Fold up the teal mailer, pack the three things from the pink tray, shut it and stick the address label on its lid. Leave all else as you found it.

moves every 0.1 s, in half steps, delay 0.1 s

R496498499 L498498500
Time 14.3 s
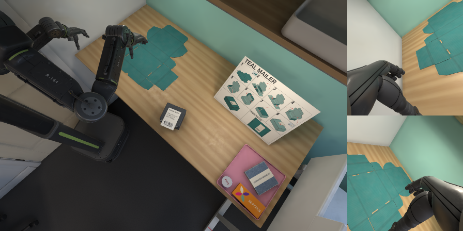C570 R450659396500600500537500593081t513490603i518589604m503590605r489590602l476588586e428621301 L362688435500600500463500407081t513510603i518411604m503410605r489410602l476412586e289656373

B500498499
B500492496
L498500498 B500484492
B499475487
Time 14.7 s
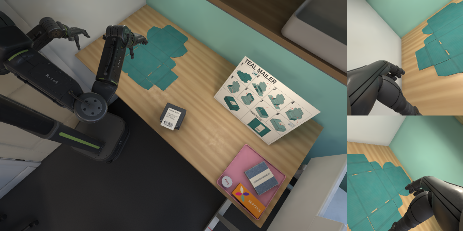C570 R452658394500600500537500593081t513490603i518589604m503590605r489590602l476588586e429621300 L364688434500600500463500407081t513510603i518411604m503410605r489410602l476412586e291656373

B499467483
B499461480
B499455478
B498450475
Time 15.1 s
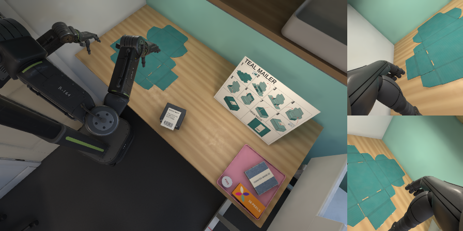C570 R469659381500600500542500591081t513490603i518589604m503590605r489590602l476588586e439621290 L383688425500600500458500409081t513510603i518411604m503410605r489410602l476412586e305656369

R498498498 B498446473
B498444471
B498442470
B498441470
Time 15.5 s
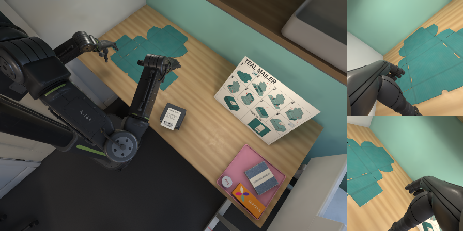C570 R493659359500600500550500587081t513490603i518589604m503590605r489590602l476588586e455621271 L411688410500600500450500413081t513510603i518411604m503410605r489410602l476412586e328656361

B498442471
B498444472
B498447473
B498452475
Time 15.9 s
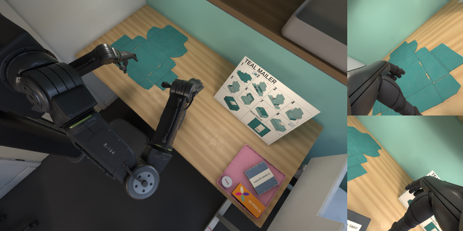C570 R517659333499600500557500582081t513490603i518589604m503590605r489590602l476588586e471621249 L439688391499600500443500418081t513510603i518411604m503410605r489410602l476412586e352656350

B499458478
B499464482
B499470485
B500478489
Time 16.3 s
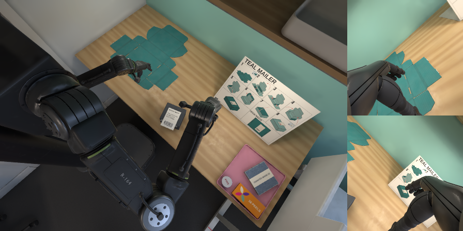C570 R532659313499600500562500579081t513490603i518589604m503590605r489590602l476588586e482621231 L458688376499600500438500421081t513510603i518411604m503410605r489410602l476412586e369656340

B500486493
hold
hold
hold
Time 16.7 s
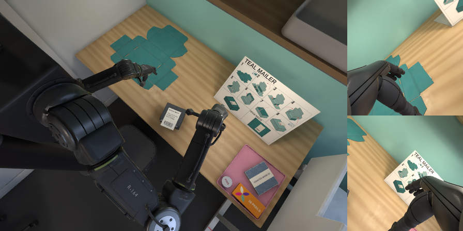C570 R536659308499600500563500577081t513490603i518589604m503590605r489590602l476588586e485621225 L464688372499600500437500423081t513510603i518411604m503410605r489410602l476412586e375656336

R490498511 L492496511e498502512 B500500500
R489502523 L489494521e492504529
R477506549 L479490546e482504554
R463506576498502500500 L466486570500502502500e475504561
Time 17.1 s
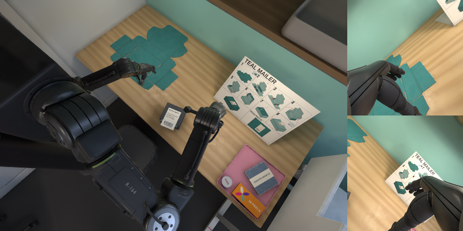C570 R534659310499600500563500577081t513490603i518589604m503590605r489590602l476588586e486621225 L462688374500600500437500423081t513510603i518411604m503410605r489410602l476412586e375656338

R451506602 L453482592e473502565
R444506615498502500500e555522582 L445480605498502502500e473500565
R441508621498502502500e562514591 L444478611498502502500e472496567
R443508619498502502500e561508599 L444476613e466490584
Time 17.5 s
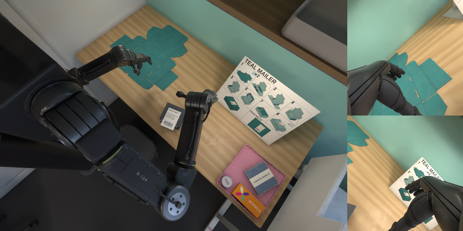C570 R527660327499600498564502577081t513490603i518589604m503590605r489590602l476588586e492625235 L455685389499600499436498423081t513510603i518411604m503410605r489410602l476412586e370657348

R443508619498502502500e554512608 L444474613500502502500e460484595
R443508621e544514617 L444476615499502504500e461480593
R440506623498500500500e537510622 L441476617e466478584
R438506623498500500500e533504628 L441476617
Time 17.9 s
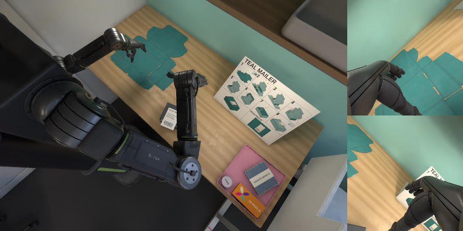C570 R518662346498600496565504576081t513490603i518589604m503590605r489590602l476588586e502627253 L446682408497600498435497424081t513510603i518411604m503410605r489410602l476412586e364655362

R440508623e526498631 L441474619500502502500
R441508621498502502500e524484633 L441474619
R443508619e520474634 L439474619498502502500
R443506617e510468633 L439476619
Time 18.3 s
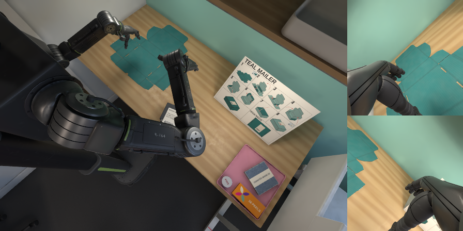C570 R509664367498600494566506575081t513490603i518589604m503590605r489590602l476588586e506628274 L437678428496600498434495425081t513510603i518411604m503410605r489410602l476412586e360651374

R444508615500502500500e500466631 L441476619500500502500
R444506613498502500500e492460630 L441474617500500502500
R446508612e486452629 L441474617499502504500
R447506608498502502500e480444626 L441474617
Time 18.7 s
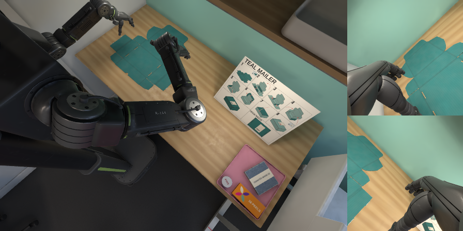C570 R500666386498600493567507574081t513490603i518589604m503590605r489590602l476588586e507622296 L427674448494600496434493425081t513510603i518411604m503410605r489410602l476412586e357644385

R451506602e472444617 L441474617500502502500
R454504595e465446608 L442474615
R463504578e464456586 L445474607500500502500
R472502559500500500500e462474567 L453478594
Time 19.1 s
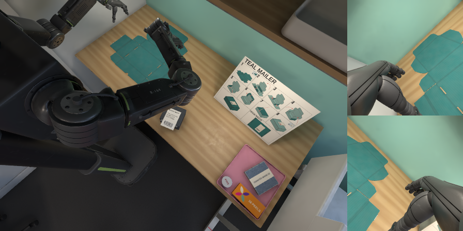C570 R492667403497600491567508573081t513490603i518589604m503590605r489590602l476588586e503613316 L418671468493600495433492426081t513510603i518411604m503410605r489410602l476412586e357637395

R481500534e474486541 L464482572502500502500
R490498515 L475486549
L487490524
hold
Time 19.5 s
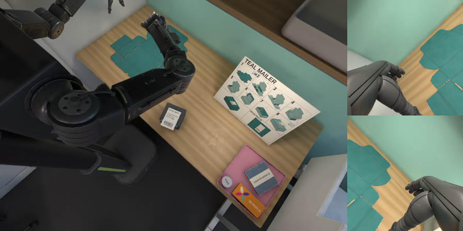C570 R489667410497600491567509573081t513490603i518589604m503590605r489590602l476588586e499609324 L412668480492600495433491426081t513510603i518411604m503410605r489410602l476412586e360630402

L498496500
hold
hold
hold
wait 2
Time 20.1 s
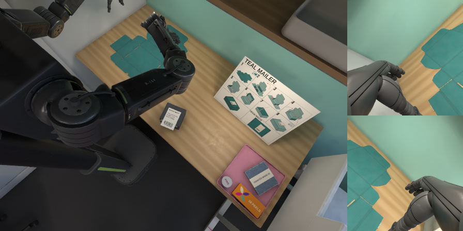C570 R489667410497600491567508573081t513490603i518589604m503590605r489590602l476588586e499609324 L411668481492600496433492426081t513510603i518411604m503410605r489410602l476412586e360629403

R501498492 L501496492
hold
L501496494
hold
hold
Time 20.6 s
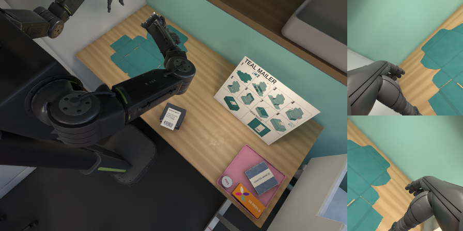C570 R489667409497600491567508573081t513490603i518589604m503590605r489590602l476588586e499609324 L412668481492600496433492426081t513510603i518411604m503410605r489410602l476412586e360629403

R501500496 L501500496
R501508496e498510502 L501508496e508506503
R501522496e498524502 L501520496e508520503
R501538496e498540502 L501536496e506536503
R500554498e495552503 L501552496e506548501
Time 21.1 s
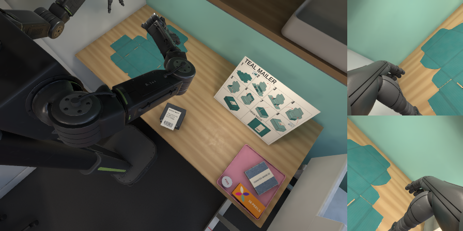C570 R489669409497600491567508573081t513490603i518589604m503590605r489590602l476588586e499611324 L412669481492600496433491426081t513510603i518411604m503410605r489410602l476412586e360630403

R500564498e494558503 L501564496e508552501
R500558498e496556501 L501558496e508552501
R499552496e498554502 L501554496e506550503
R499550496e500552502 L501548496e506550503
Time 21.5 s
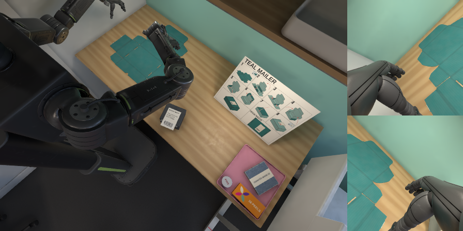C570 R489679409497600491567509573081t513490603i518589604m503590605r489590602l476588586e499620324 L412679481492600496433491426081t513510603i518411604m503410605r489410602l476412586e360639402

R501550496e500552502 L499550496e506550503
R501550496e498552502 L499550496e506550503
R500548498e498552502 L501548496e506548503
R500548498e498550502 L501546496e506548503
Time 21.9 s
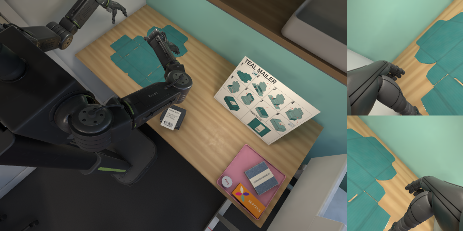C570 R489687409497600491567508573081t513490603i518589604m503590605r489590602l476588586e499628324 L412688480492600496433491426081t513510603i518411604m503410605r489410602l476412586e360647402

R500546498e500550502 L501544496e506548503
R501548496e500550502 L501548496e506548503
R501546496e500550502 L501546496e505548505
R501538496e502546502 L500536498e503546505
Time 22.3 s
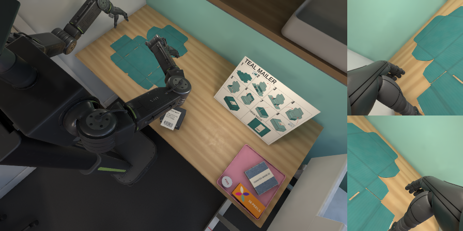C570 R489695409497600491567508574081t513490603i518589604m503590605r489590602l476588586e499637324 L412696480492600496433492426081t513510603i518411604m503410605r489410602l476412586e360656402

L498520498e503532505
hold
hold
hold
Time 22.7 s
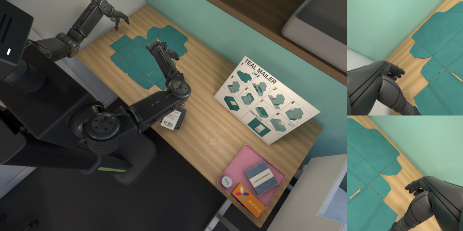C570 R489700409497600491567508574081t513490603i518589604m503590605r489590602l476588586e499642324 L412701481492600496433491426081t513510603i518411604m503410605r489410602l476412586e360662403

R501520496 L501520496500502500500
R503544496 L503542496
R503576496500500502500 L505572497
R504594499 L505590497
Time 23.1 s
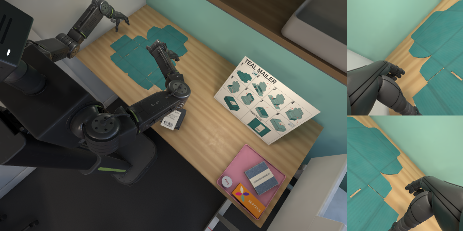C570 R489703409497600491567509573081t513490603i518589604m503590605r489590602l476588586e498644324 L412703480492600496432491427081t513510603i518411604m503410605r489410602l476412586e360662402

R503598496 L505594497
R501588496 L503586494
R499572496 L501570494
R499556496e474520511 L501556494
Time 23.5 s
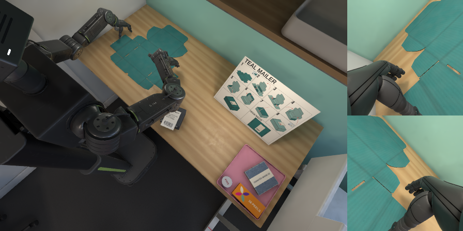C570 R490718409496599490567510573081t513490603i518589604m503590605r489590602l476588586e493650324 L412718481492600495432491427081t513510603i518411604m503410605r489410602l476412586e364664401

R499544496 L499542494
R499534496 L499534494502500502500
R499526496 L499524494
R499518496 L501516496
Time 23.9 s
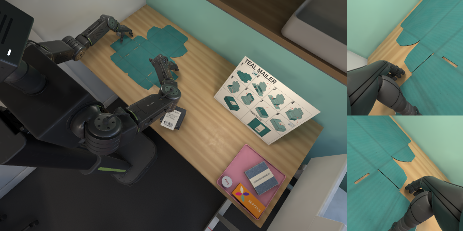C570 R490727409496599491567509573081t513490603i518589604m503590605r489590602l476588586e490653325 L412727480492600496432491427081t513510603i518411604m503410605r489410602l476412586e367665401

R499516496 L501514496
L500512498
hold
hold
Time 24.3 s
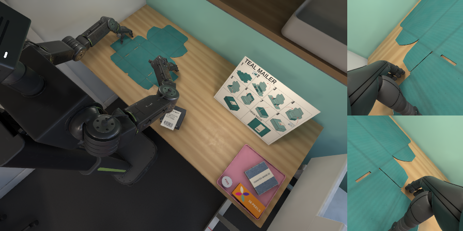C570 R489728409498600492567507574081t513490603i518589604m503591604r489590602l476588586e488654326 L412728480492600498432493427081t513510603i518411604m503410604r489410602l476412586e368664401

R493508495m500499502 L497506490
R483504492 L497504479m501500502
R474504486 L492502469m501501502
R467504479m502496503 L485502462m502503502
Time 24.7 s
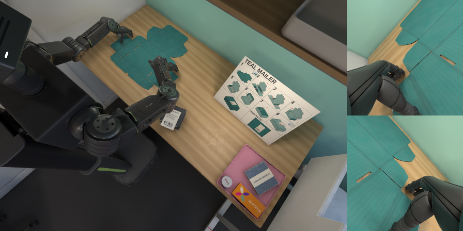C570 R489728409498600493567507573081t513490603i518589604m502592604r489590602l476588586e489654325 L412728479492600498432493427081t513510603i518411604m502408604r489410602l476412586e367666400

R462504468497500504500 L476502456m503506502
R459504458m504490503 L466502453m503508502
R457504450m503488503 L459502448
R453504445m502487502e518508472 L453504443m501508502
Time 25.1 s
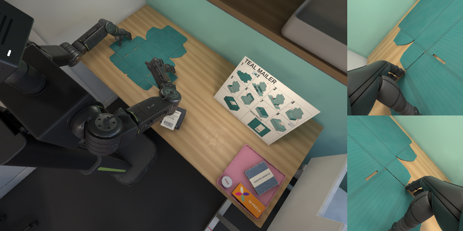C570 R483728405498600493568507573081t513490603i518590604m503596605r489590602l476588586e491656323 L409728473492600498432493427081t513510603i518410604m504406605r489410602l476412586e359670395

R450506440m501488502e516508472 L450504440m500508501
R448506436m500488501 L448504438
R447506434m499490501 L444504438m499507501
R447506434 L444504438m499506501
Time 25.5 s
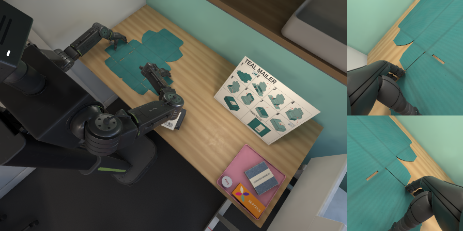C570 R476727397498600493568506573081t513490603i518590604m505590605r489590602l476588586e493657318 L402727465492600498432493427081t513510603i518410604m505410605r489410602l476412586e348674388

R446506436 L446504438
R448506436m499493502e505514477 L446504438
R446506436m499494502e503514478 L446504438
R444506436e504508484 L444504436
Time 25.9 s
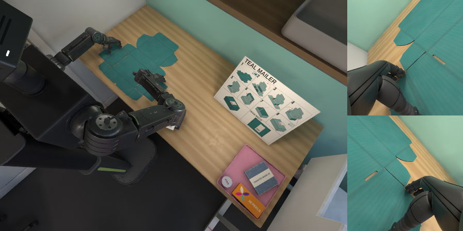C570 R467727387498600493568506573081t513490603i518589604m504588605r489590602l476588586e495660313 L393727455492600498432493427081t513511603i518411604m503411605r489410602l476412586e337675380

R439506433e510478514 L443504431496500501500
R435506428m500493501e516442547 L441504429m500504501
R438506427e512418572 L439504429
R442506425e499414583 L439504429
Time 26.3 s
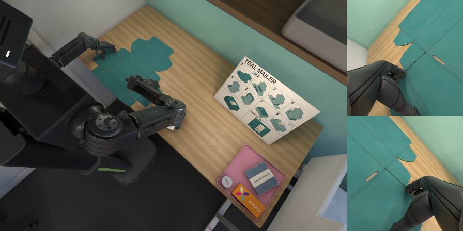C570 R458727377498600494567506574081t513489603i518589604m503590605r489590602l476588586e496658314 L384727445492600498432493427081t513511603i518411604m503411605r489410602l476412586e326674371

R447506430e482422582 L443504433
R453506435e473432575 L448502438m500504501
R463504444e469446562 L457502450
R472504456m500491502e473460547 L467502461
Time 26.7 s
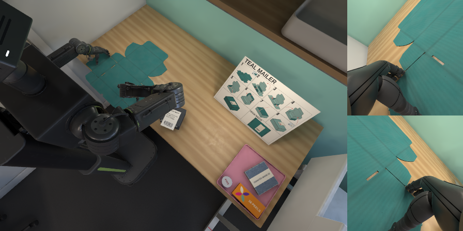C570 R448728366498600494567506574081t513489603i518590604m503591605r489590602l476588586e495645327 L375727435492600498432493427081t513511603i518410604m503410605r489410602l476412586e317671361

R485502474i500498501e484474528 L483502477
R498498488e496480514 L495496491
R505484497m500491502e505478505 L502482500
R506470499e509468505 L504468503
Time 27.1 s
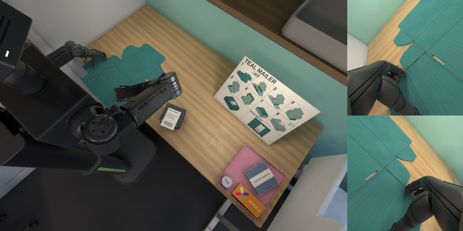C570 R445727362498600493567507573081t513489603i518589604m503589605r489590602l476588586e491640333 L371727430492600497432493427081t513511603i518410604m503410605r489410602l476412586e313669357

R506470501i500501500m500499500e507472505 L504468503m500501500
Rm500506499 Lm500497499
Rm500507499 Lm500496499
hold
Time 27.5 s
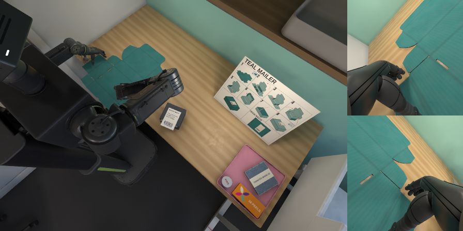C570 R446723362497600491567509573081t513489603i518588605m503584606r489590602l476588586e492636334 L371723431491600496432491427081t513511603i518411604m503414606r489410602l476412586e313668359

Rm500503499
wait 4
R500500498
L500498500
hold
hold
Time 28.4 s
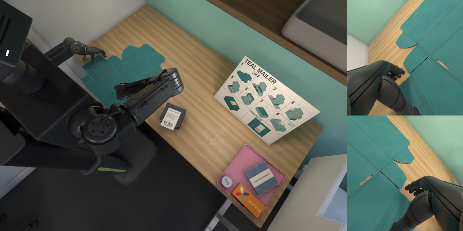C570 R446723362497600491567509573081t513489603i518588605m503590605r489590602l476588586e492635334 L371723431491600496432491427081t513511603i518411604m503411605r489410602l476412586e313668359

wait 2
R500498500
R502498502 L502498500 B498499500
R505500507 L503500505 B496499500
R507500507 L507498507 B494499500
R507498511 L507498511 B493499500
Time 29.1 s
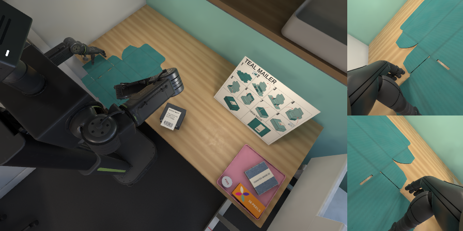C570 R446723362497600491567509573081t513489603i518588605m503590605r489590602l476588586e492635333 L371723431491600496432491427081t513511603i518411604m503411605r489410602l476412586e313668359

R508498513 L508498515 B492498500
R512500518 L512498518 B491498500
R515500520 L515498520 B490498500
R515500522 L515498522 B489498500
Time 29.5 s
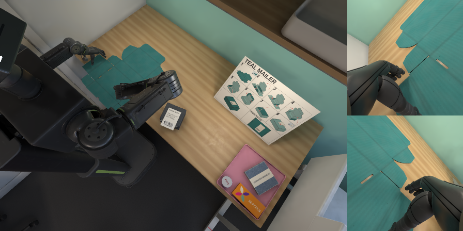C570 R446723362497600491567509573081t513489603i518588605m503590605r489590602l476588586e491635330 L371723431491600496432491427081t513511603i518411604m503411605r489410602l476412586e313669358

R516498527e499486506 L516498527 B488498500
R516498529e499486506 L516498529 B486498500
R518498531 L518498531 B485498500
R518498531 L518498531 B485497500
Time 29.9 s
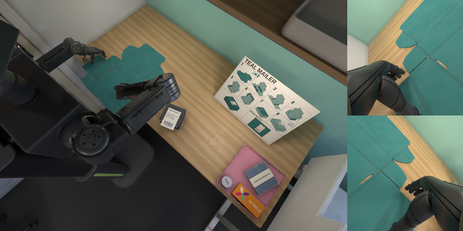C570 R446723362497600491567509573081t513489603i518588605m503590605r489590602l476588586e488633326 L371723431491600496432491427081t513511603i518411604m503411605r489410602l476412586e313669358

R520498533 L520496533 B485497500
R523498536 L521498535 B484497500
R523500536 L523498536 B483497500
R521498535 L521496535 B483497500
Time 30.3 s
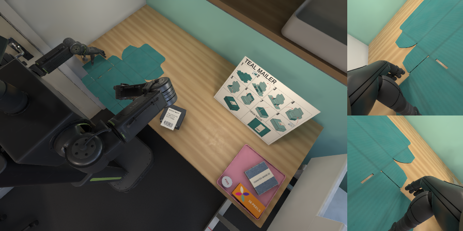C570 R446723362497600491568509573081t513489603i518588605m503590605r489590602l476588586e485632320 L371723430491600496432491427081t513511603i518411604m503411605r489410602l476412586e313670357

R521498535 L521496535 B484497500
R521498535e495490507 L521496535 B484497500
R521500535 L523498536 B484497500
R521498535 L521498535 B484497500
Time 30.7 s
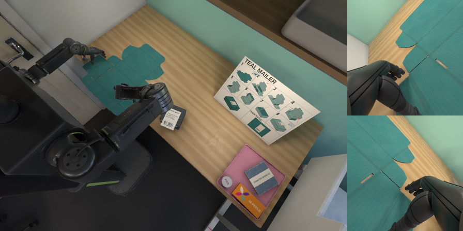C570 R446723361497600491568509573081t513489603i518588605m503590605r489590602l476588586e481631314 L371723430491600496432491427081t513511603i518411604m503411605r489410602l476412586e315671356

R520498533 L520498533 B485497500
R520498533 L520496533 B485498500
R518498531 L520496531 B486498500
R516498529 L518498529 B487498500
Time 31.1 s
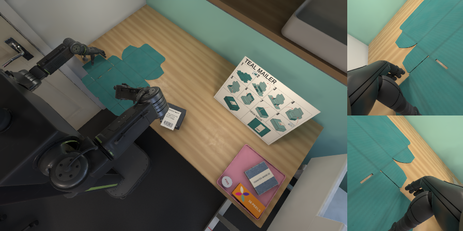C570 R446723362497600491567509573081t513489603i518588605m503590605r489590602l476588586e477631309 L371723431491600496432491427081t513511603i518411604m503411605r489410602l476412586e317671355

R516498527 L516498527 B488498500
R517500525 L515498524 B489498500
R513500520 L513496522 B490498500
R512498518 L512496518 B491498501
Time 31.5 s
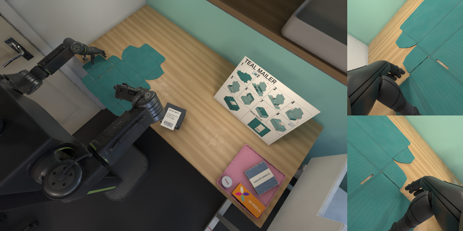C570 R446723362497600491567509573081t513489603i518588605m503590605r489590602l476588586e474631305 L371723431491600496432491427081t513511603i518411604m503411605r489410602l476412586e318671354

R510498516 L510498514 B493498500
R509498511e495496503 L509498511 B494499500
R507500509e493496505 L507498509 B496500500
L505498507 B497500500
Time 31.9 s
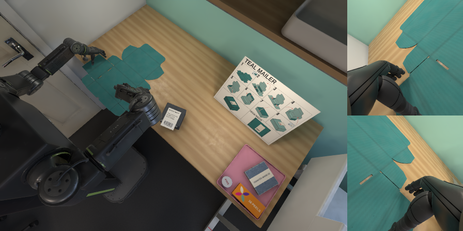C570 R446723362496600491567509573081t513489603i518588605m503590605r489590602l476588586e471631303 L371723431491600496432491427081t513511603i518411604m503411605r489410602l476412586e320670354

R502498502
hold
R502498498 L500496498
hold
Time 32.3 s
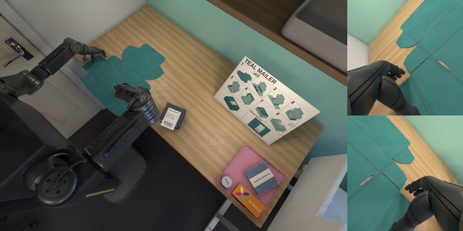C570 R446723362497600491567509573081t513489603i518588605m503590605r489590602l476588586e470631302 L372723431491600496432491427081t513511603i518411604m503411605r489410602l476412586e320670354

hold
hold
R502496500501502504500t500504501i500496501m500496500r500496500l500497502 L505494480500508498500
R506492503503504508500t500509501i500491501m500490500r500491500l500493504e514508486 L509492461500518498500
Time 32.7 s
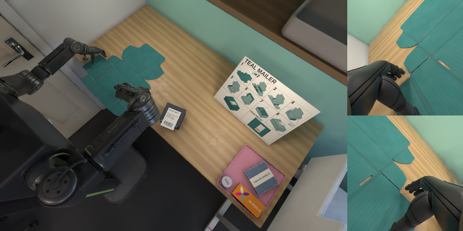C570 R446723363497600491567509573081t513489603i518588605m503590605r489590602l476588586e470631303 L372723432492600496432491427081t513511603i518411604m503411605r489410602l476412586e320670354

R511486508506506517500t500511501i500489500m500488500r500488500l500491504e526516475 L515490435503530496500
R514482512507508521500t500513500m500488500r500488500l501490504e533522464 L522488418503538496500
R520478515510512528500t500512500i500497498m500488500r500488500l501491503e538526459 L525488407501544494500
R522476519512514532500t500510500i500495499m500490500r500490500l500491502 L527488405501548494500
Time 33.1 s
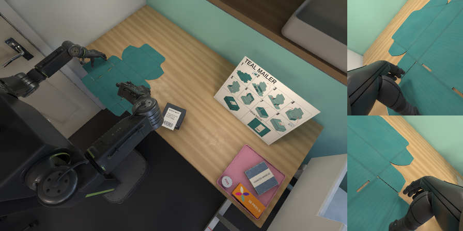C570 R448721365487599494569513571061t513503604i518575606m503576605r490576602l477577591e474633299 L374722422493600499421493439081t513511603i518411604m503411605r489410602l476412586e315670350

R525474522513518536500m500495500r500495500 L529492409499546494500
R525474524515520538500i500495500m500497500r500497500 L532498416499546494500
R527476524517520541500t500501500i500499500m500499500 L536504418499546494500
R525476524517522539500t500505500i500498500m500498500 L539510421499546494500
